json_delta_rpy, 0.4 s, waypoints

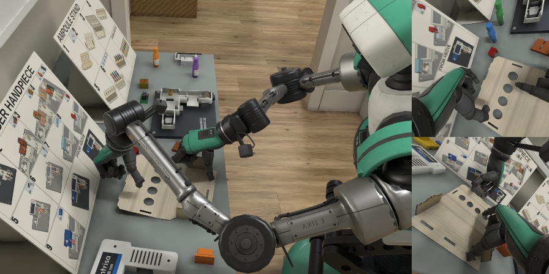R 539 79 24, 18 7 -98, 94 27 20, 72, tips 15 -12 123, 15 106 124, 6 44 74, -10 40 66, -22 39 60. L 659 163 34, -31 10 -94, -84 43 32, 41, tips 15 -9 117, 15 -85 118, 6 -44 74, -10 -40 66, -22 -39 59. Base. Camera 346 774 723, 17 -76 -63, -96 -27 6

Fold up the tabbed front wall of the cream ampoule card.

{"right": {"position": {"x": -0.8, "y": -0.5, "z": -7.2}, "rotation": {"roll": 0.0, "pitch": -0.6, "yaw": -0.1}, "grip": 0.77, "thumb": {"thumb_x": 3.1, "thumb_y": -2.2, "thumb_z": -1.1}, "index": {"index_x": 0.0, "index_y": 0.0, "index_z": 0.1}, "middle": {"middle_x": 0.0, "middle_y": 0.1, "middle_z": 0.0}, "ring": {"ring_x": -0.1, "ring_y": 0.0, "ring_z": -0.4}, "little": {"little_x": 0.2, "little_y": 0.0, "little_z": 0.0}}, "left": {"position": {"x": -18.1, "y": -1.7, "z": -12.6}, "rotation": {"roll": 0.6, "pitch": 0.7, "yaw": 0.3}, "thumb": {"thumb_x": -0.1, "thumb_y": 0.0, "thumb_z": -0.3}, "index": {"index_x": 0.0, "index_y": 0.1, "index_z": 0.1}, "middle": {"middle_x": 0.0, "middle_y": 0.7, "middle_z": 0.0}, "ring": {"ring_x": -0.1, "ring_y": -0.7, "ring_z": -0.4}, "little": {"little_x": 0.8, "little_y": -0.1, "little_z": -0.7}}, "base": {"forward": 0.2, "left": 0.1, "turn_left": 0.0}}
